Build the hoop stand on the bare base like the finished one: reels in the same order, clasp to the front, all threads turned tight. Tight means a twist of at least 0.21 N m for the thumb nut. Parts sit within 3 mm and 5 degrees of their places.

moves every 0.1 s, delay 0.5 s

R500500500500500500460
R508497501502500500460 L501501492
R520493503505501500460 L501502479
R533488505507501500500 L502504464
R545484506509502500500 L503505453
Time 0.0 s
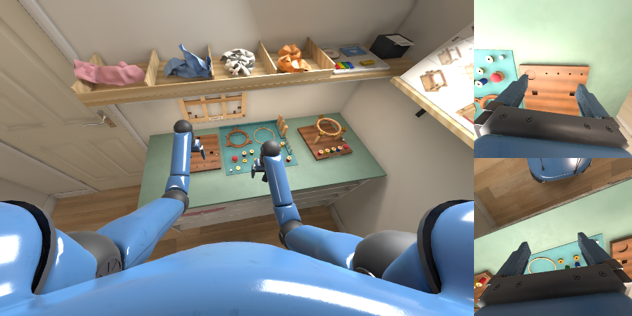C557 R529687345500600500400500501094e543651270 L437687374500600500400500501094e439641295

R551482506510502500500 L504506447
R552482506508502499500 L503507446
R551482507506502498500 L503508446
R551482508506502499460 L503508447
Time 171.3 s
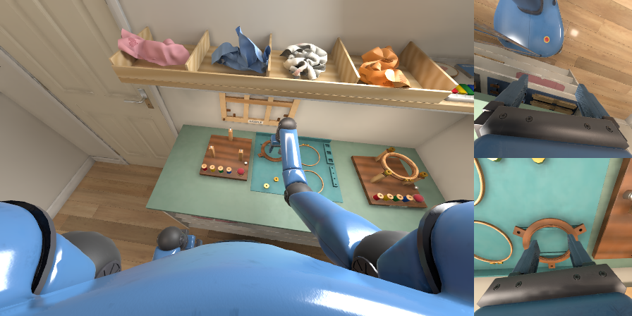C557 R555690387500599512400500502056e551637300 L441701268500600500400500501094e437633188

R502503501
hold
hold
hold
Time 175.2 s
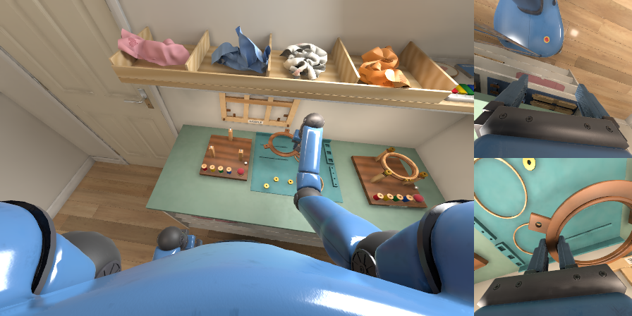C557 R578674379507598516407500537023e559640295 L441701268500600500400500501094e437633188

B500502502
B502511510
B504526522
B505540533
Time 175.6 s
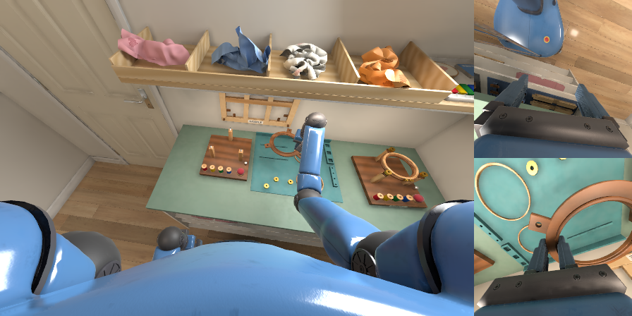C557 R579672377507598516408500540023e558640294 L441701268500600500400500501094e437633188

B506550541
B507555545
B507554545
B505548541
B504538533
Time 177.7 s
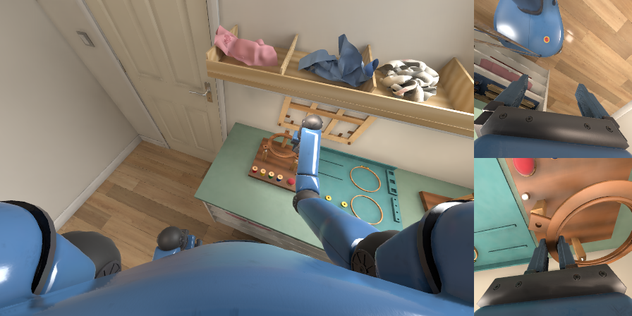C557 R577676378507598516408501540023e558641293 L441701268500600500400500501094e437633188

hold
hold
hold
R501500500
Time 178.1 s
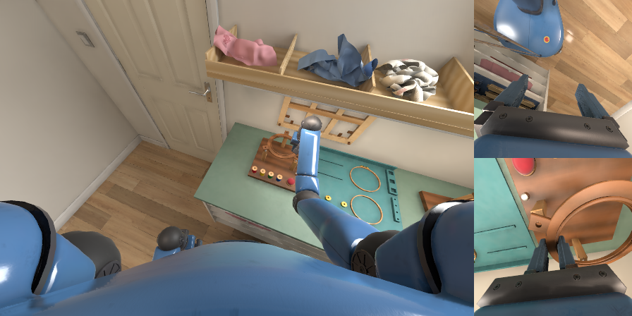C557 R577677378507598516408500539023e558641293 L441701268500600500400500501094e437633188

R503501499500501500500
R504502498
R504503498
R502504499
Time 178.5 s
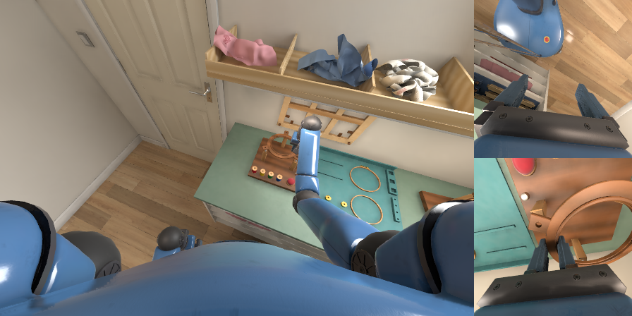C557 R576677378507599516408500539023e557641293 L441701268500600500400500501094e437633188

R500505500
R500504500
R500504500
R500504500
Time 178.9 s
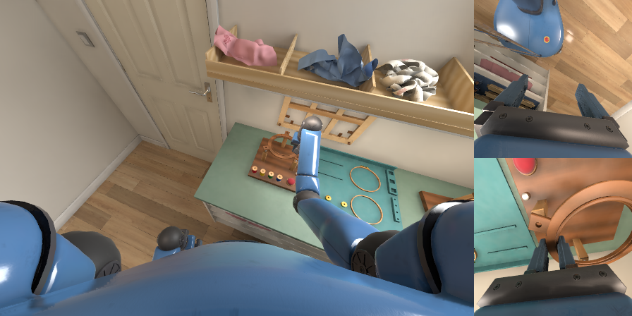C557 R578678378507599516408501540023e558641293 L441701268500600500400500501094e437633188

R500505500
R500504500
R500504500
R500505500
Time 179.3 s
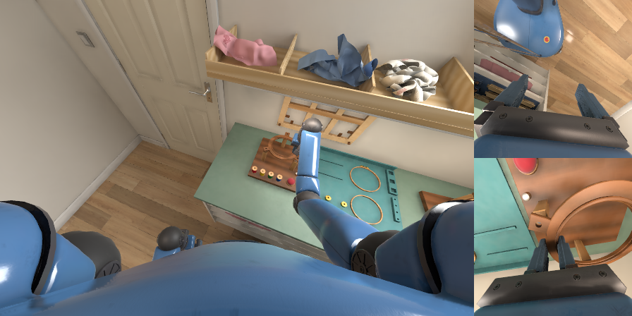C557 R578680377507599515408501540023e558641293 L441701268500600500400500501094e437633188

R500505500
R500504500
R500503500
hold
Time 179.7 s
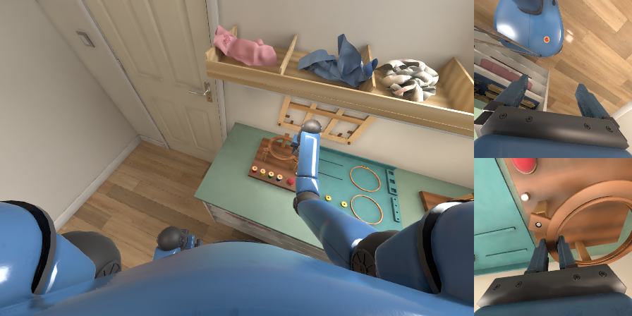C557 R578682378507599515408501540023e558641292 L441701268500600500400500501094e437633188

hold
R500500500
hold
hold
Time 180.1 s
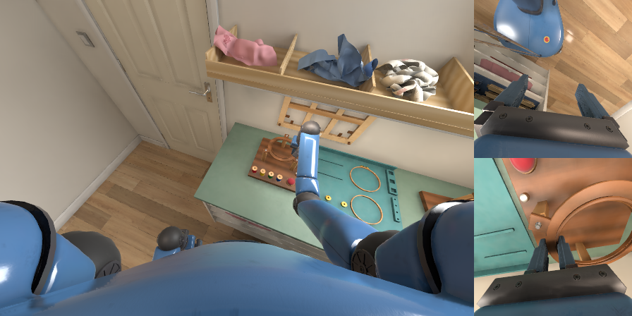C557 R578684378507599516408500540023e558642292 L441701268500600500400500501094e437633188

hold
R500500500500500500513
hold
hold
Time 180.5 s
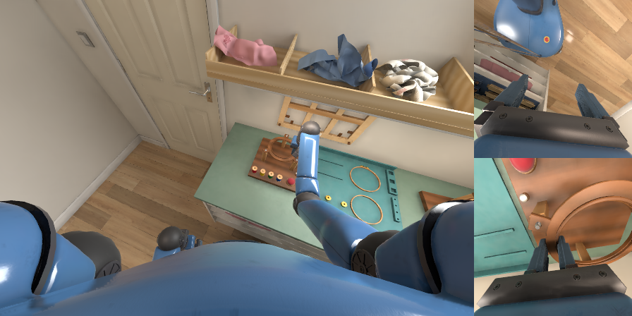C557 R578684378507599516408500540023e558642292 L441701268500600500400500501094e437633188

hold
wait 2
R500490500500500500505
R502481497500501500500
R510479486499502500500
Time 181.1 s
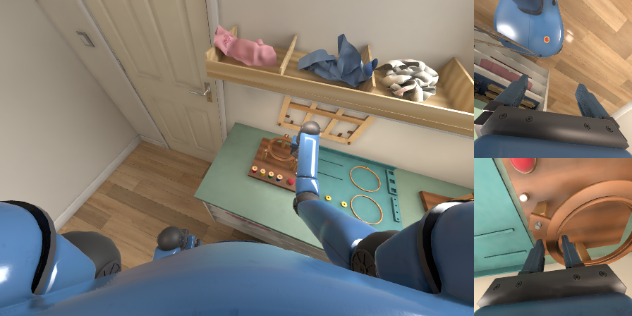C557 R578684378507599516408500540036e558642292 L441701268500600500400500501094e437633188

R519483473498503501500
R526490464497504502500
R531496459497505502500
R532501457499506501500
R532505458500506500500
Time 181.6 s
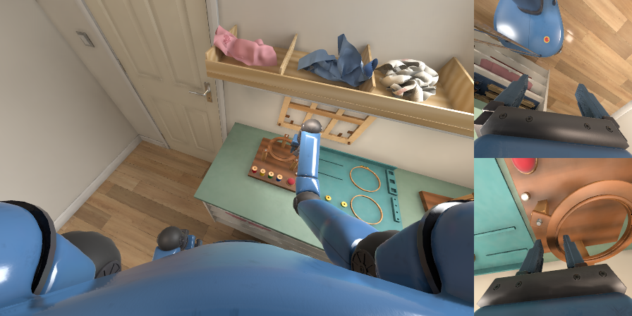C557 R579680377507599516408500540041e558641292 L441701268500600500400500501094e437633188

R531510458499505500500
R531513458498505500500
R530517459497505501500
R529521460495505503500
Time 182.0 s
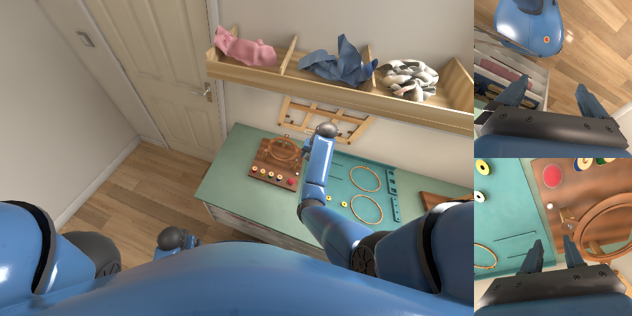C557 R589675363506599512411500546041e561645285 L441701268500600500400500501094e437633188

R527524462494505504500
R524527466493504504500
R518529474495503502500
R512527482498502501500
